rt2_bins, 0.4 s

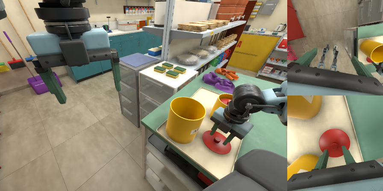R 313 -429 53, 0 0 -100, -98 -21 0, 44. L 432 -7 327, 0 0 -100, 0 -100 0, 110. Base. Camera 188 -34 477, 73 -31 -61, -39 -92 0

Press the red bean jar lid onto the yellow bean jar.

0 128 128 111 128 128 128 154 128 128 128 128 128 128 0 128 128 128
